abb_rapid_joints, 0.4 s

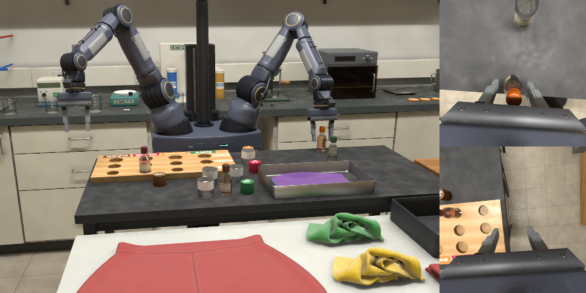R joints 29 10 -8 96 -7 51 -35, 404 -484 172, 25 0 -97, -1 -100 0, 59. L joints -59 -19 -104 125 -44 35 -18, 258 453 53, 17 0 -98, -2 -100 0, 59. Torso joints 535. Base. Camera 2005 -223 550, -95 14 -28, 15 99 -1
T_ROB_R: MoveAbsJ [29.0,9.6,-8.0,96.0,-7.1,51.2,-35.2], vmax, fine, tool0;
T_ROB_R: g_MoveTo 59.3;
T_ROB_L: MoveAbsJ [-59.3,-18.9,-103.7,124.9,-43.5,35.5,-18.4], vmax, fine, tool0;
T_ROB_L: g_MoveTo 59.5;
Set_torso [534.6];
Set_base [0.0,0.0,0.0];

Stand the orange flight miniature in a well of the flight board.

T_ROB_L: MoveAbsJ [-61.4,-19.6,-105.9,125.2,-45.2,34.7,-17.0], vmax, fine, tool0;
